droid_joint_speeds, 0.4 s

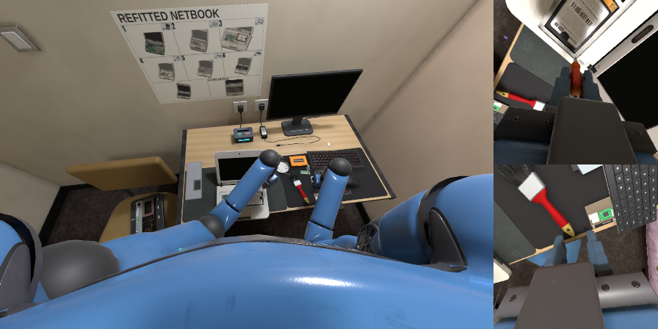R joints 28 -5 115 0 -110 -18, 358 -364 855, -1 1 -100, -18 -98 -1, 32. L joints -45 19 87 0 -106 167, 410 -115 865, 0 0 -100, 85 53 0, 20. Torso joints 705. Base. Head -5 60. Camera 96 -6 1614, 49 -4 -87, -8 -100 0

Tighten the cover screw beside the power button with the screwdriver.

[0.00, 0.00, 0.00, 0.00, 0.00, 0.00, 0.65, 0.00, -0.01, -0.03, 0.00, 0.04, 0.00, 1.00, 0.000, 0.000, 0.000, 0.000, 0.00, 0.00]
